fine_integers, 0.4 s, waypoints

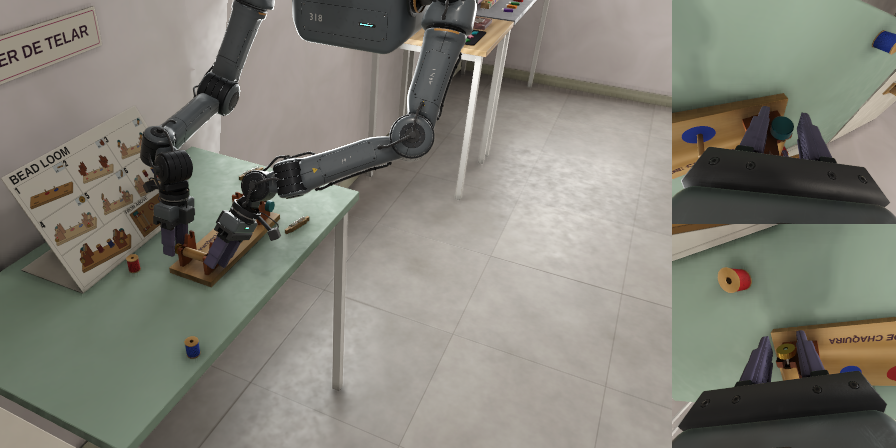R 517 -241 60, 17 -1 -99, -99 0 -17, 35. L 517 -120 58, 51 -31 -80, 84 0 54, 41. Base. Camera 1431 608 952, -75 -34 -57, -43 90 1
51701,-24144,6003,-21329,21417,-1998,3540,51688,-12044,5785,18566,16992,2375,4060,0,0,0

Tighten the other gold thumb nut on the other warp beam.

51465,-23815,5950,-19381,19292,-5077,40,51555,-12047,5780,19731,18888,-464,60,-21,9,2
